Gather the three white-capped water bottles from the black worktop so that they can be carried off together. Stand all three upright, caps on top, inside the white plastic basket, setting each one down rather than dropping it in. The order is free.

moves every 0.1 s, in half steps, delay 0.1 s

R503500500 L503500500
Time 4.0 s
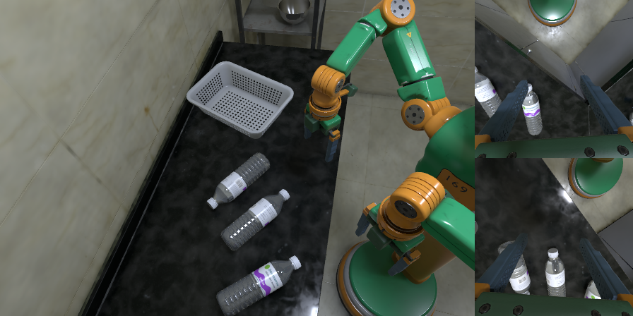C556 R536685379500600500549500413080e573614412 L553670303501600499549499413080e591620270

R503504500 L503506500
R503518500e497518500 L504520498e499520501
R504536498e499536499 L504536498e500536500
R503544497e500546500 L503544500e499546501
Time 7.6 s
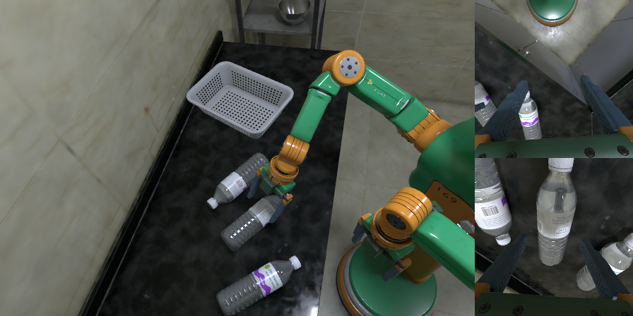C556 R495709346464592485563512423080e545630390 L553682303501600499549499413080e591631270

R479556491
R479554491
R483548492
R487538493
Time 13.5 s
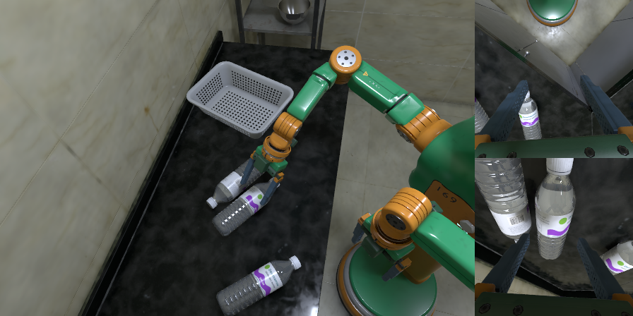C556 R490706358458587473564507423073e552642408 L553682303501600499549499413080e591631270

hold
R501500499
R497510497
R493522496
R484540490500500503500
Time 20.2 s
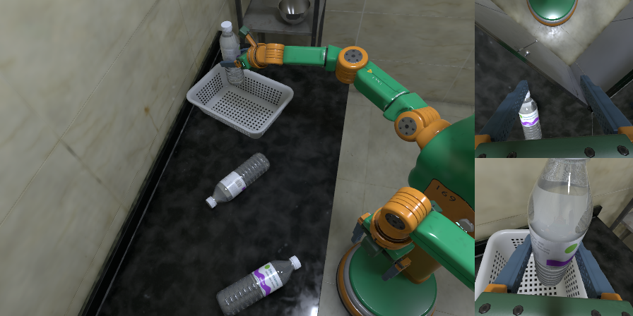C556 R474680472440550562572500570057e559654417 L553682303501600499549499413080e591631270

R487556499501498501500
R490568496
R498572493
R507564493
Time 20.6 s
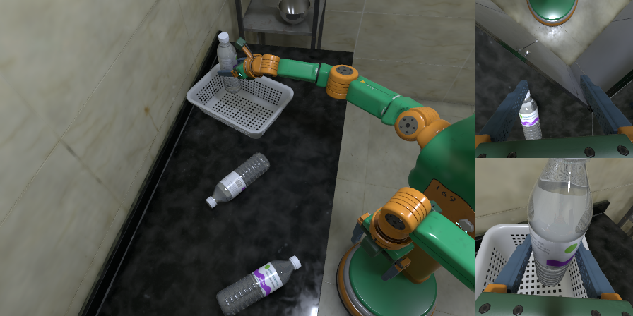C556 R471693473439549562571500570057e554664413 L553682303501600499549499413080e591631270

R510552493
R508534494
R508520494
R508508494
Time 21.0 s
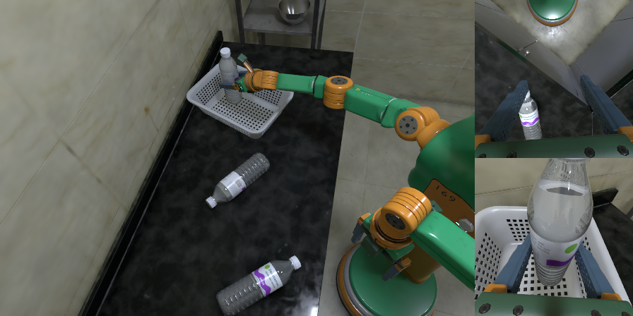C556 R471704473439550562572500570057e553669410 L553682303501600499549499413080e591631270

hold
hold
hold
hold
R507496496500500500523
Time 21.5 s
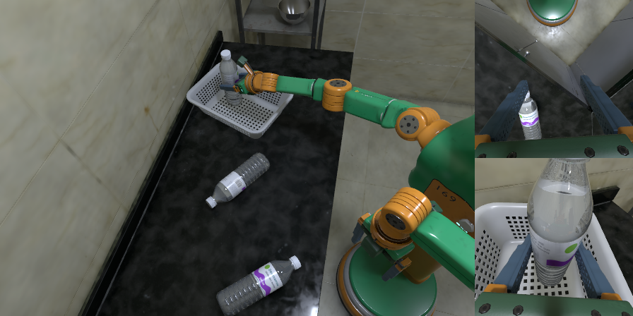C556 R471705472439549562572500570057e552669410 L553682303501600499549499413080e591631270

R507500496
hold
R507500496
R508498497
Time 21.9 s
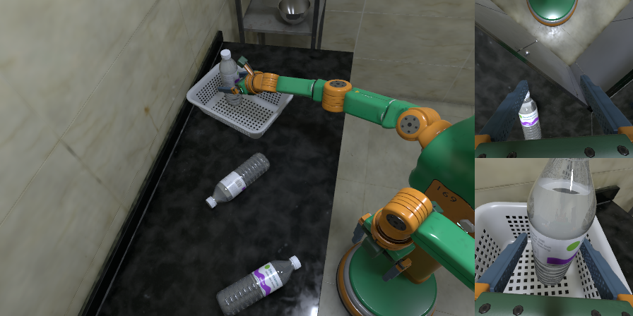C556 R471705472439550562572500570080e552669410 L553682303501600499549499413080e591631270

R516492498
R522486491
R525480482
R525480471e516412521 Le499500504
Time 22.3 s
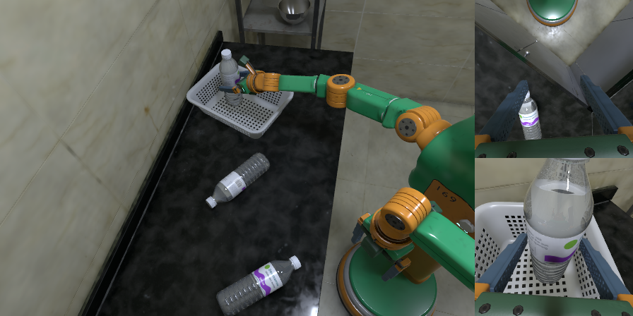C556 R473703471439549562572500570080e558664416 L553682303501600499549499413080e591631270

R528484468499500499500e503398500
R535486469497500497500
R543476461497496497500
R547470451497492494500
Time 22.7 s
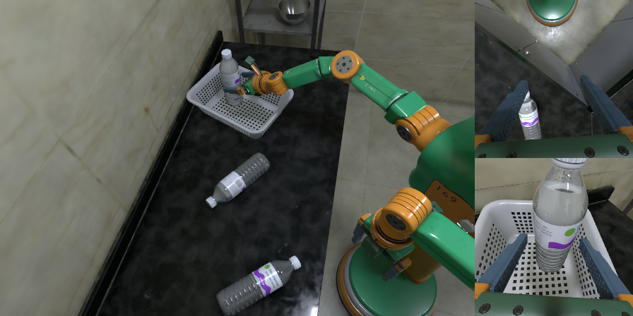C556 R477699464439549562571500571080e559644415 L553682303501600499549499413080e591631270

R541476448498484493500
R527488446498474490500
R517496444497470489500
R511500445497468489500
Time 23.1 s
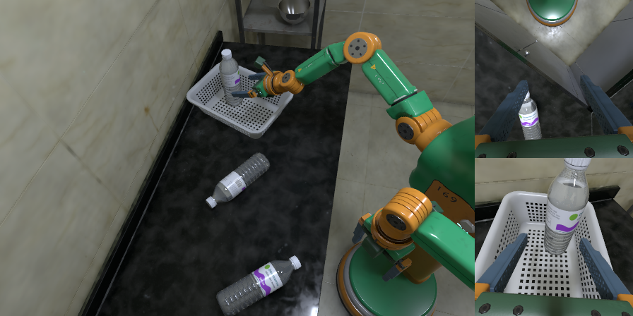C556 R484696453433553552560497580080e565633414 L554682303501600499549499413080e591631270

R508502442498466490500
R510502440498466490500
R511502439500466489500
R510502438500466489500
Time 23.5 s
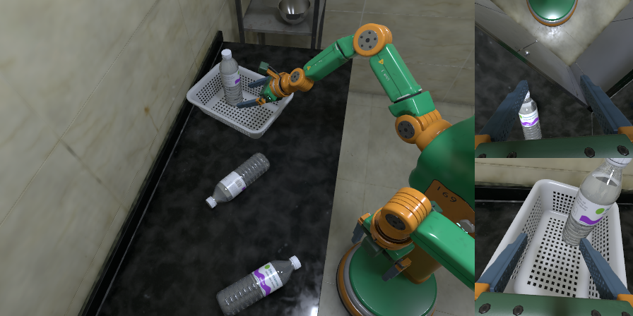C556 R486696441427558536540493592080e569629414 L553682303501600499549499413080e591631270

R508504436497466489500
R507506438497466489500
R506506439498466490500
R507506438498466490500
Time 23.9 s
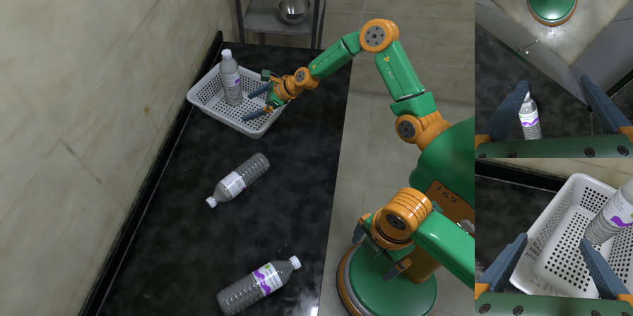C556 R487697428426565518516491598080e570626412 L553682303501600499549499413080e591631270

R508506436498466490500
R507508438498466490500
R507510438498466490500
R507510438497466489500
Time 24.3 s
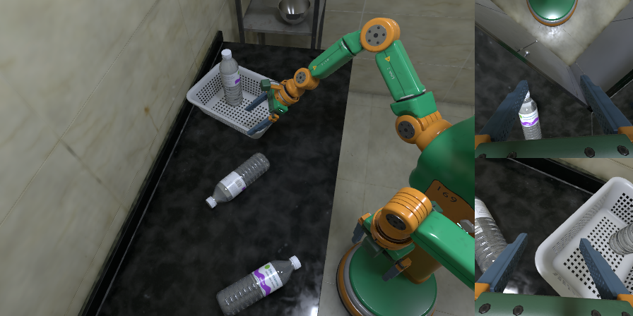C556 R487699415429570500491491599080e569625411 L553682303501600499549499413080e591631270

R507510438498466487500
R507512440500466489500
R506514442498468490500
R506514442498468490500
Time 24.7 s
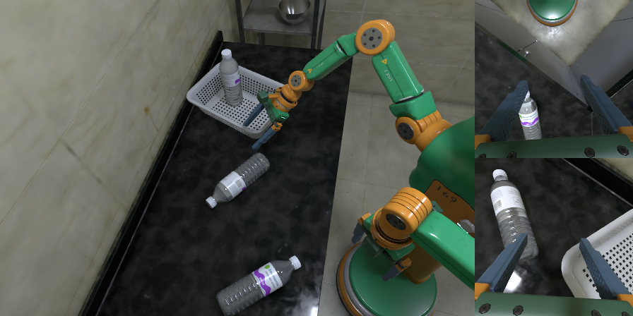C556 R488702402437576483466493594080e565625408 L553682303501600499549499413080e591631270

R504514443498466490500
R504514446498466490500
R504516449498468490500
R505514455498472490500
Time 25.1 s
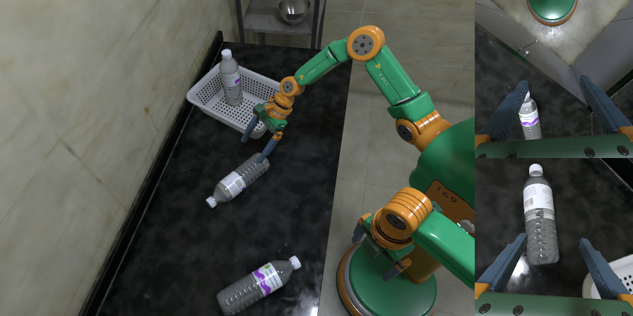C556 R489705391449580469445497583080e559627406 L553682303501600499549499413080e591631270

R505510466498478493500
R505506477498486496500
R503502489
R504500496499498501500
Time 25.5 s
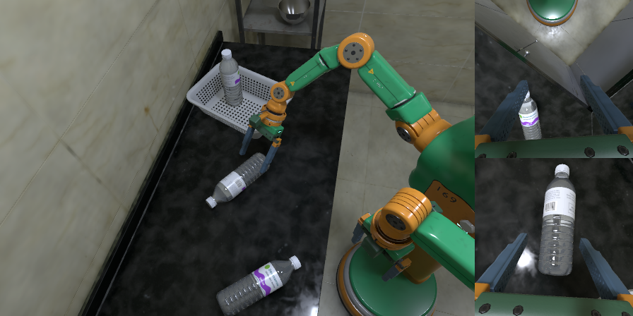C556 R489708384458582462434500575080e556629405 L553682303501600499549499413080e591631270

hold
R503498500500500500500
hold
hold
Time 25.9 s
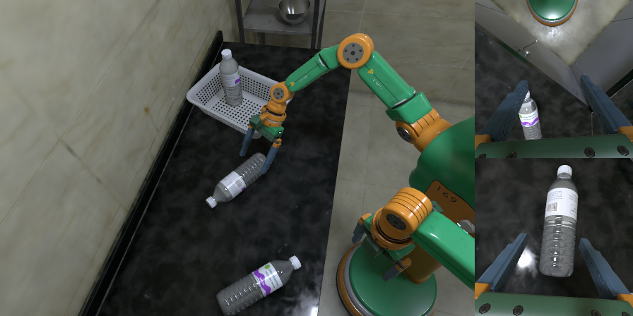C556 R489708384458582462433500574080e556630405 L553682303501600499549499413080e591631270

R496506496
R487516493
R474530489501502501500
R464540485500504503500
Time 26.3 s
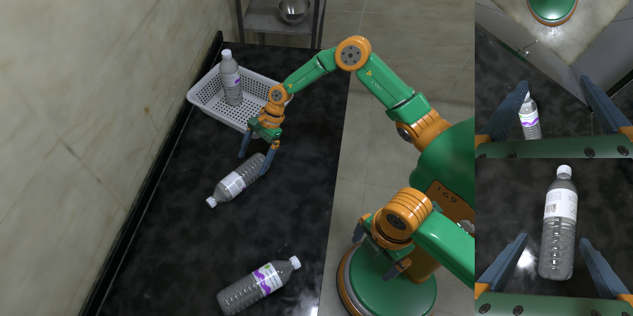C556 R487710383458582462433501575080e553633404 L553682303501600499549499413080e591631270

R464546482
R470548482
R478542482
R484532485
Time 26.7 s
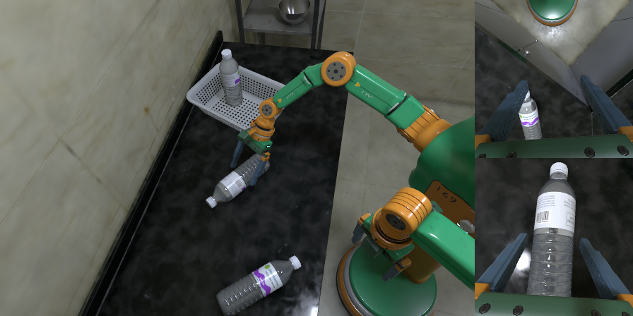C556 R479720379457582462434501575080e546642402 L553682303501600499549499413080e591631270

R490522488
R494512492
R498504496
hold
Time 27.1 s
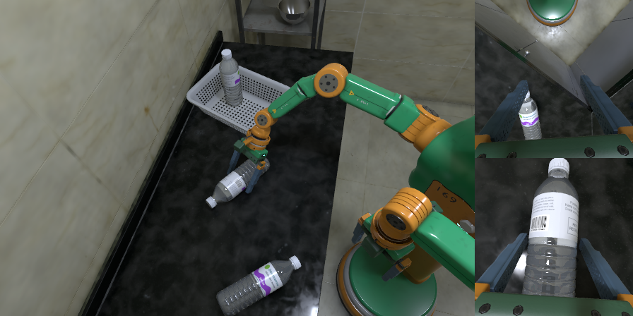C556 R476725377457582462435501576080e544646400 L553682303501600499549499413080e591631270

hold
R503498500501500501465
hold
R504498498
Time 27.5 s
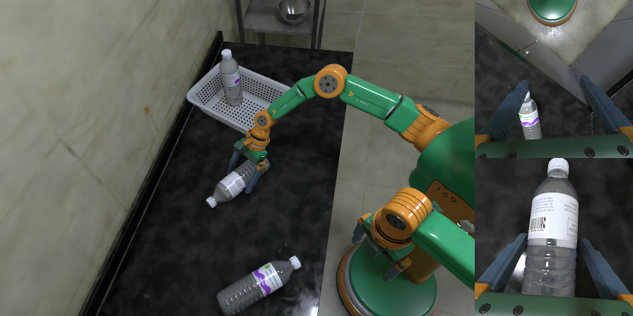C556 R476725377456582462435500576064e544646400 L553682303501600499549499413080e591631270

hold
hold
hold
hold
R504486498 L500492500499502504500
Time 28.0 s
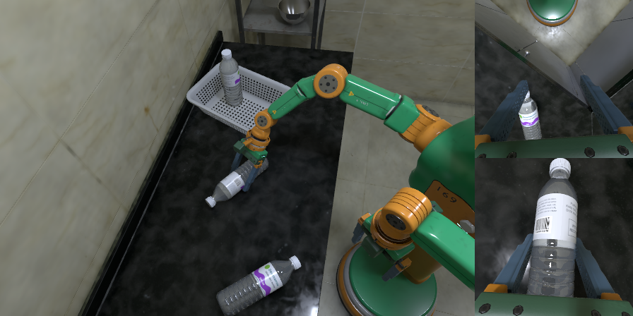C556 R476725377456582462435500576057e544646400 L553682303501600499549499413080e591631270

R504474496497500500500 L493480502497506511500
R508454488492498503500e509476503 L489464503495510520500
R512438478487494507500 L485450505494514527500
R519430466479490510500 L480442509492518531500
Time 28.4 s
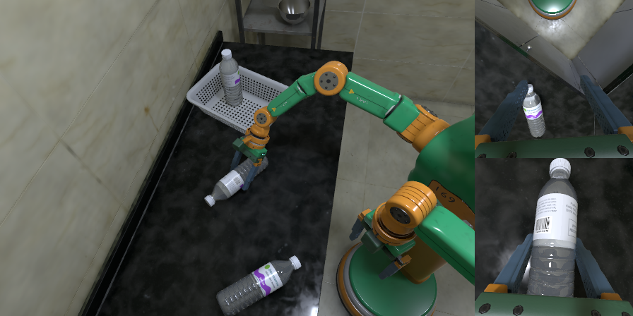C556 R477720375456580459434502575057e547641401 L550676304491600496545501411080e593627271

R523432456472488512500 L476440510494518533500
R523438450469486515500 L472440512494518533500
R524440446468486516500 L469440512492518534500
R525440441466484515500 L469442512492518534500
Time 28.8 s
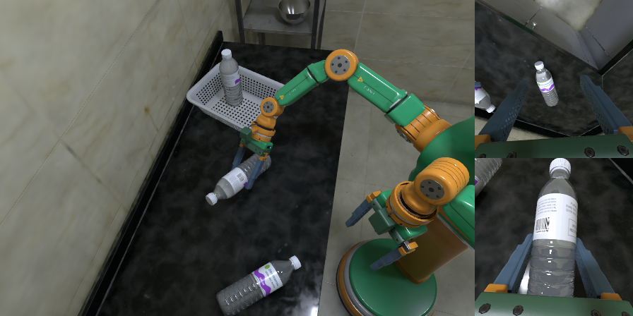C556 R480706367453566441427509568057e554641410 L544664306468594494532505405080e597622273

R530442440468484514500 L469444512492518534500
R531442441469486515500 L469446512491518533500
R534440438466486515500 L468446514492518534500
R532444440468484514500 L466450515494518533500
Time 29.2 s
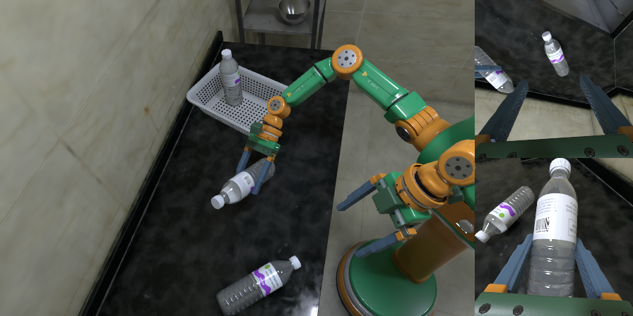C556 R485695355454545423419515557057e558647415 L537652309446584494518505402080e599619274

R534444438468484514500 L464454515492518534500
R535446440468486516500 L462458514492518534500
R535446440468486516500 L465464511494516530500
R538448440469486515500 L475474506496512524500
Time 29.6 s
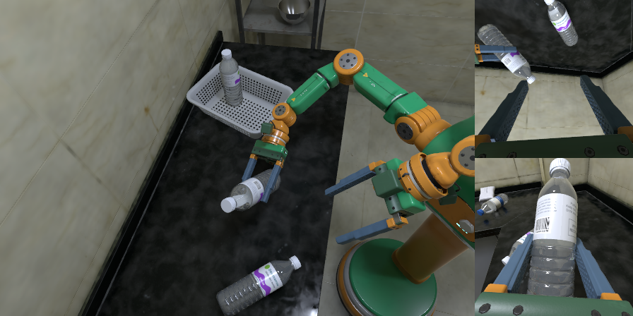C556 R491684342459521411412518544057e559654417 L528643312428569498504502400080e600618273

R538452442469486515500 L485484505498508517500
R538452442466486515500
R537452444468484514500
R537454444468484514500
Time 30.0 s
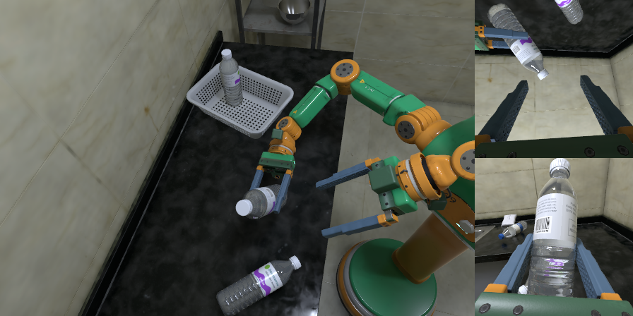C556 R498674330468496405406517531057e557664415 L525640313421562501499500400080e600619273

R538456445469486515500
R538458448468486516500
R537460450469486515500
R534462452469486515500
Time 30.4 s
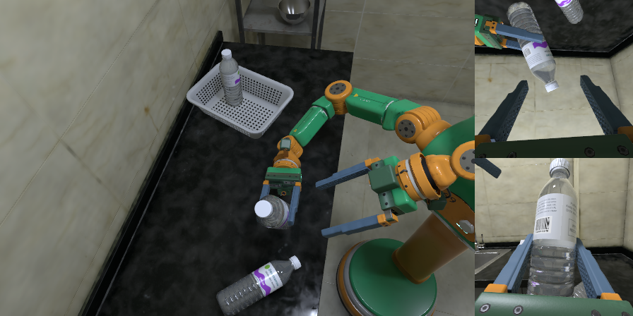C556 R505666319480471406402512517057e554678408 L525640313421562501499500400080e600619273

R533464457469486515500
R532468461471486513500
R527470465472486512500
R523478473479490510500
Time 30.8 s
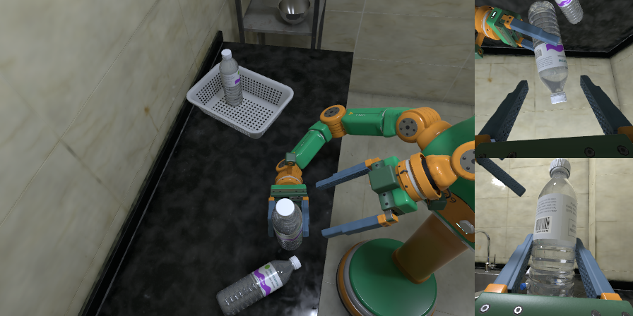C556 R511659310493450414400504505057e551688396 L525640313421562501499500400080e600619273

R517484483487494507500
R511492494
R507496498
hold
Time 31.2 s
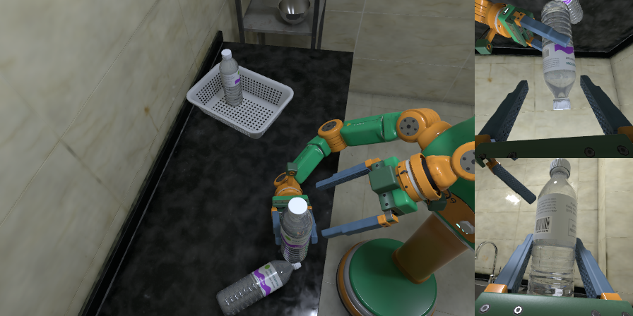C556 R513657307499443418400500501057e551690392 L525640313421562501499500400080e600619273

hold
hold
hold
hold
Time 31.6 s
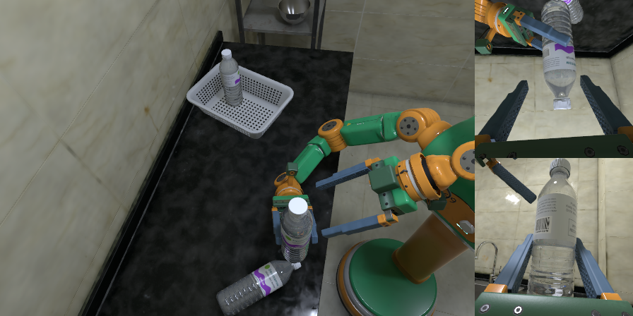C556 R513657307499443418400500501057e551690392 L525640313421562501499500400080e600619273

L507498498
hold
hold
hold
L496506496
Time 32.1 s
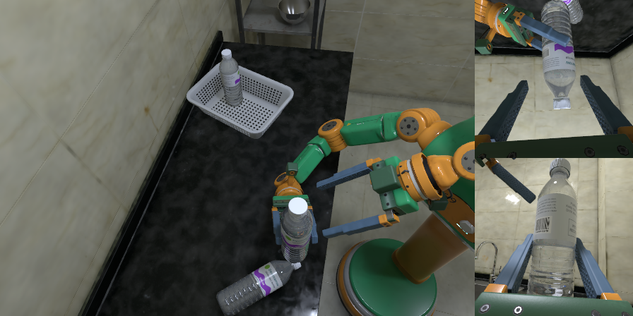C556 R513657307499443418400500501057e551690392 L525640313421562501499500400080e600619273

L486516492
L470528488
L459534488499500501500
L453538491
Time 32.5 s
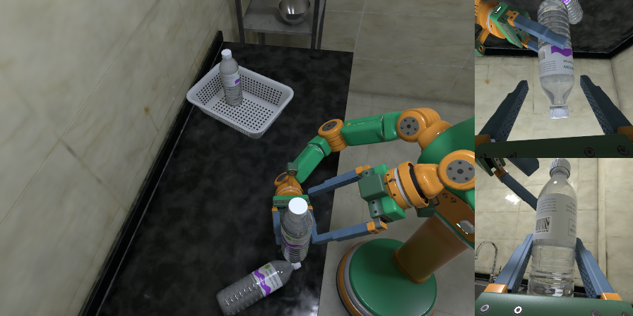C556 R513657307499443418400500502057e551690392 L519645311421562501499500400080e597622272

L453538494
L462532497
L469526498
L482518499
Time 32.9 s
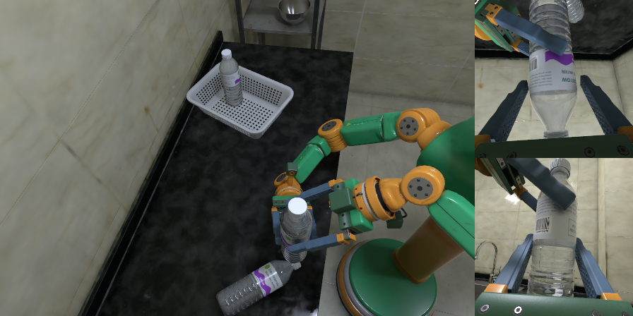C556 R513657307499443418400500502057e551690392 L509652310421562500499500400080e592627274

L489510500
L497504500
hold
hold
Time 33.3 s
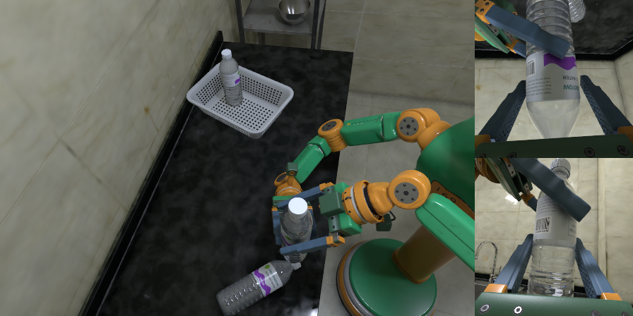C556 R513657307499443418400500501057e551690392 L507654310421562500499499400080e591628275

L504498498501502501465
hold
L506498500500500500500
L506498500
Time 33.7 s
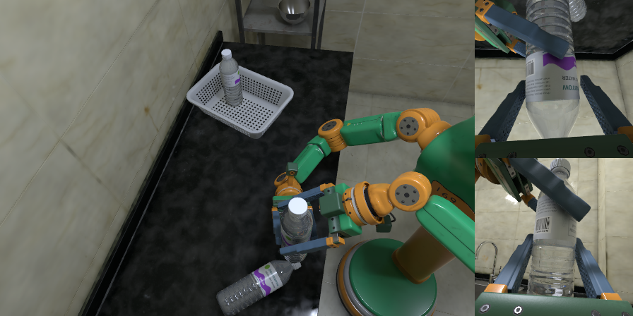C556 R513657307499443418400500501057e551690392 L507654310421561501499500400071e591628275

hold
hold
hold
hold
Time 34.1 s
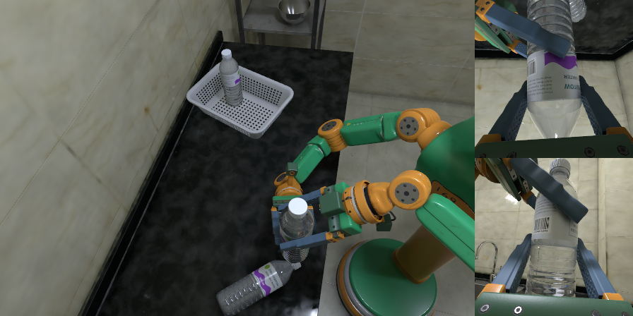C556 R513657307499443418400500501060e551690392 L507654310421562501499500400065e591628275

hold
hold
hold
R504498501497500500517
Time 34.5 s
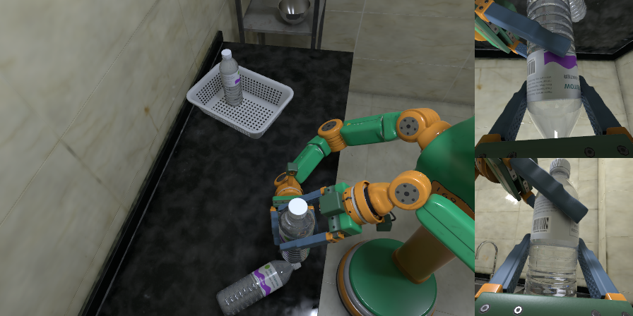C556 R513657307499443418400500501064e550690392 L507654310421562501499500400065e591628275

hold
hold
R504500501
hold
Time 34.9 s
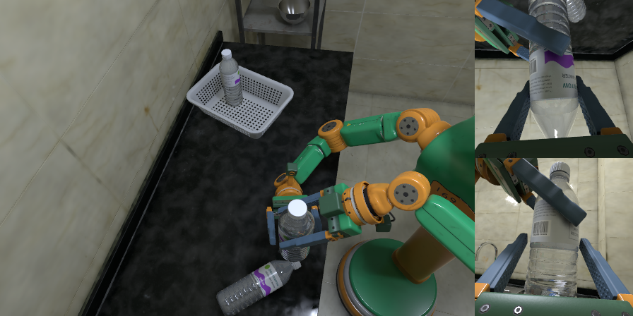C556 R513657307499442419400500501080e551690392 L507654310421562501499500400057e591628275

hold
R504500501
R504506510
R505514521
R505528541 L507492501500504500500
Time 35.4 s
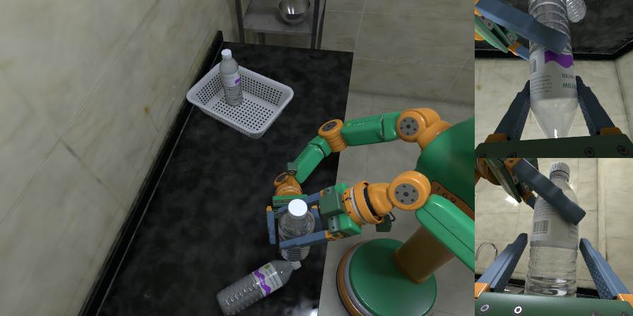C556 R513658309499442418400500501080e551690393 L507654310421562501499500400057e591628275

R504538556 L507486504500508500500
R506540558506500500500 L506492506499512501500
R505534549511500500500 L504506510500518503500
R505522532521500501500 L506526511500520500500
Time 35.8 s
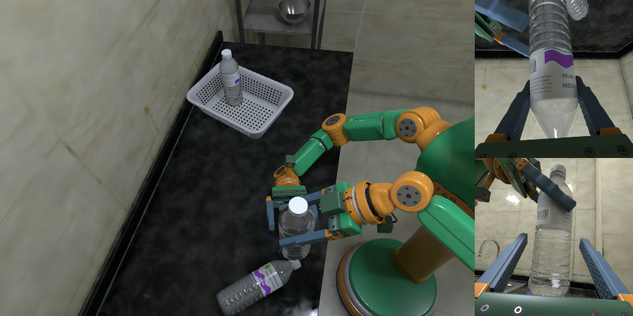C556 R513666320498445417400501502080e555689400 L507653311421561506492499400057e591629273

R503510514527500501500 L507544510501518499500
R504504504531498499500 L509554508500518500500
R504502504531500499500 L510552507499516499500
R504500504533500501500 L509540505499512499500
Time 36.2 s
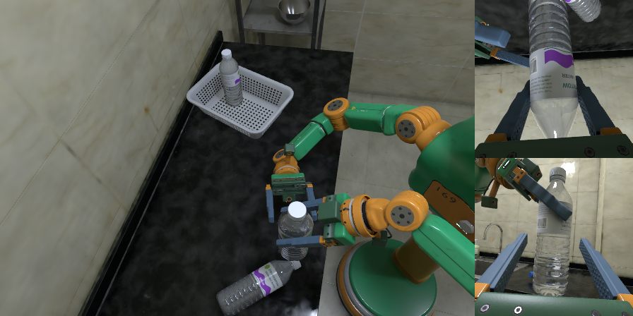C556 R513668323499462408400501501080e555679408 L507663314422561517478500402057e590635267

R504498504533500501500 L507528504499508499500
R504498504533498501500 L507512501
R504498504530498501500
R504498504530500501500
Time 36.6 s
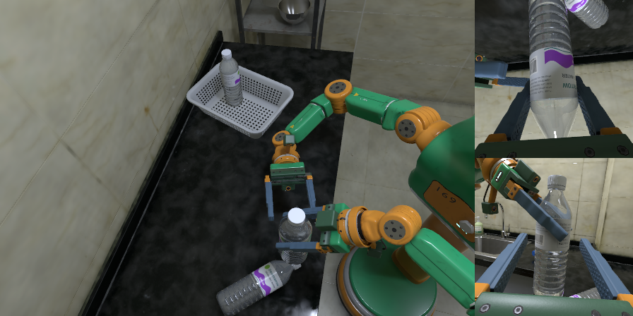C556 R513668324499485401400500501080e555668413 L508669315424562521473499404057e590637266

R506498506533500501500
R506498506533500501500
R504498504533500501500
R504500504533500501500
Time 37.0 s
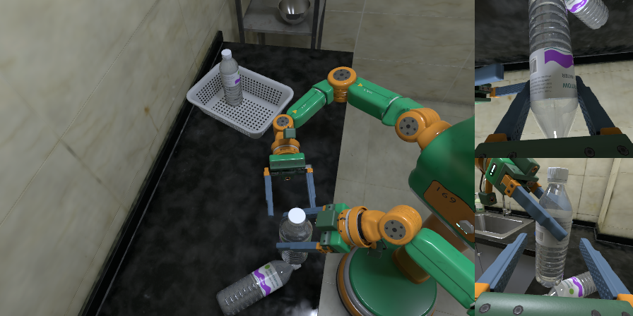C556 R513668325499508400400500501080e556662414 L508669315424562521473499404057e590637266

R504500504531500499500
R503500506531500499500
R503500506533500501500
R502500504533500501500
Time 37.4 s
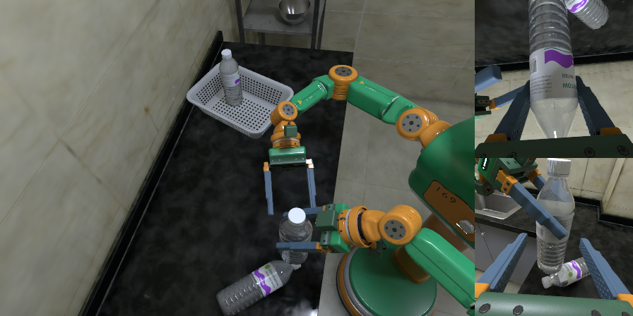C556 R513667326499530405400500501080e553661412 L508669315424562521473499404057e590637266

R503500503531500499500
R503500503523500499500
R503502503516500501500
hold
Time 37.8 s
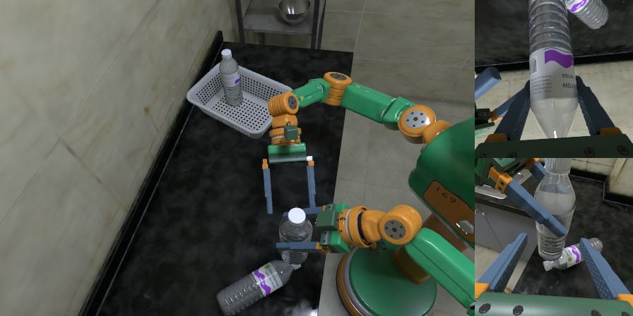C556 R513668326500547412400500501080e549661408 L508669314424562521473499404057e590637266

hold
hold
hold
R504498498
R504500493
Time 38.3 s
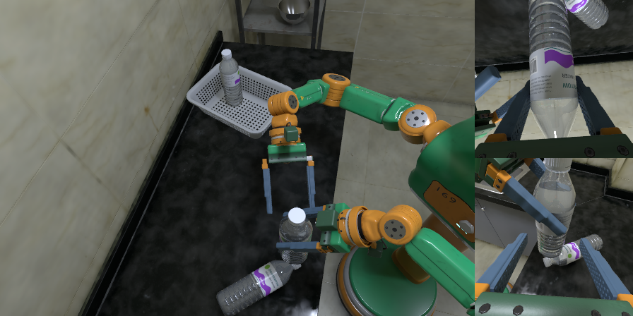C556 R513668327500549413400500501080e549661408 L508668315424562521473499404057e590637266

R507504484
R509510467
R509518450501502501500
R507524440
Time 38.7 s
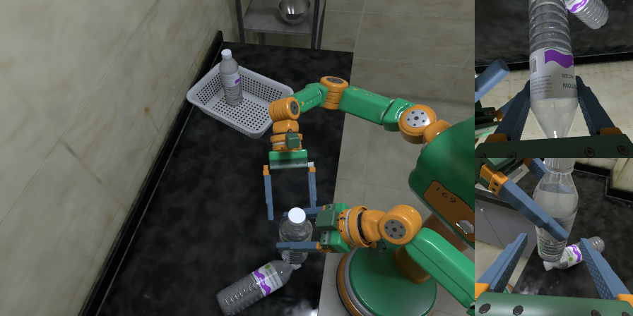C556 R514670320499549413400500501080e546663405 L508668315424562520473499404057e590637266

R507526440
R506526448
R505524457499500501500
R503518467
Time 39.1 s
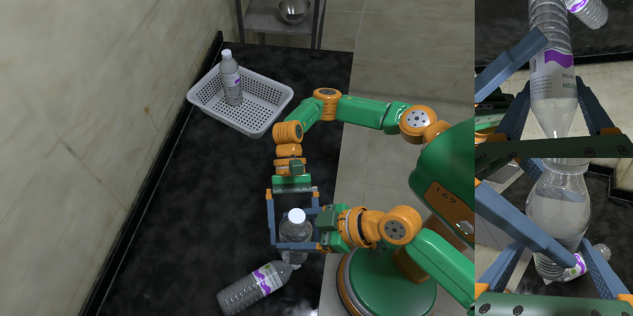C556 R514676309499549413400500501080e543666399 L508669314424562521473499404057e590637266

R504512479
R504506487
hold
hold
